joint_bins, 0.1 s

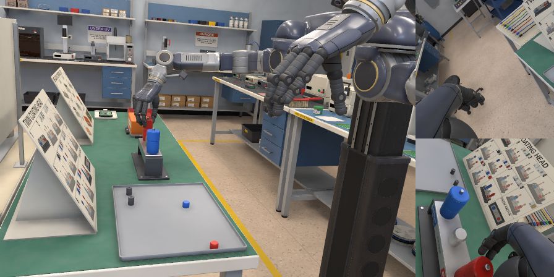R joints 80 84 -92 67 119 -68 -66, 477 -462 1007, 0 0 -100, 70 72 0, 41, tips 15 19 124, 24 75 126, 7 75 125, -10 41 66, -21 39 59. L joints 94 88 -46 112 94 -96 18, 361 380 1227, 0 0 -100, -100 0 0, 96, tips 15 12 123, 21 -106 124, 4 -106 125, -13 -107 122, -28 -104 102. Torso joints 645. Base. Camera 664 867 1314, -29 -92 -26, -96 28 8

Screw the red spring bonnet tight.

111 129 130 103 131 100 88 111 128 128 128 128 128 128 128 128 128 128 128 128 128 128 128 128 128 128 128 128 128 128 255 128 128 128 128 128 128 128 128 128 128 128 128 128 128 128 128 128 128 128
